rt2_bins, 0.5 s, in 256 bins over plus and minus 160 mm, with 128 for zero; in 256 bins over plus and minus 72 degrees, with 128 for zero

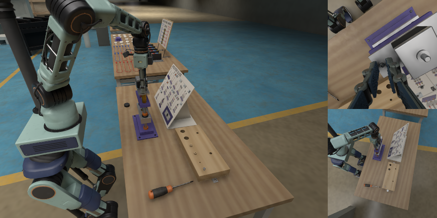R 404 111 290, 0 0 -100, 33 95 0, 18. Base. Camera 278 -740 699, 22 82 -53, 96 -26 0

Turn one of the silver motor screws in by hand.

0 128 128 127 128 128 202 255 128 128 128
